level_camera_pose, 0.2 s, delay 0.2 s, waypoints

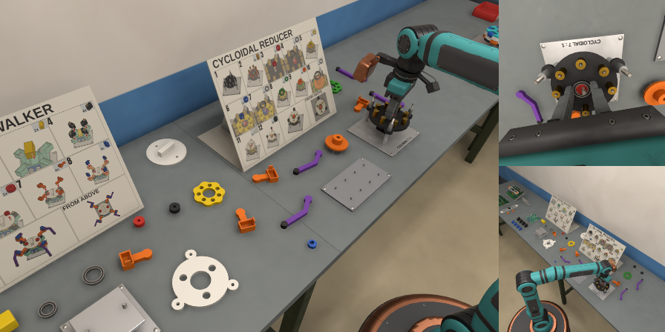R 472 665 960, 2 100 2, -61 3 -79, 31. Base. Camera 741, 5 69 72, 100 -7 0
R618666490502600502439503421031 B500500500

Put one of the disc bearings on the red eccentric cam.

R618667490501600501439501421000
